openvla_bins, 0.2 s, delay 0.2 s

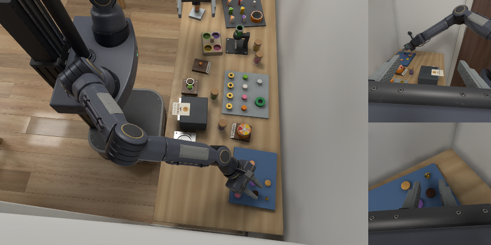R 261 247 941, 68 62 39, -53 79 -31, 34. L 45 -396 945, 0 95 -31, -100 1 3, 110. Base. Camera 1033, -2 -38 -92

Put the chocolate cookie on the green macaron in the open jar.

128 128 128 128 128 128 78 128 128 128 128 128 128 255 128 128 128
